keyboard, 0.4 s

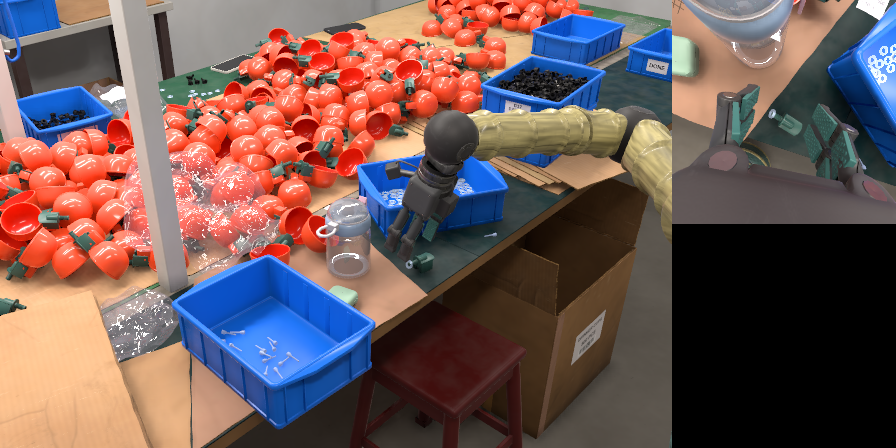R 124 712 1113, -22 95 20, 62 -2 78, 70. Camera 783, -1 52 85, 100 2 0

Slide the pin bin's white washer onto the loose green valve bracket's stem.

> d7 f6 w5 k1 e15 j3
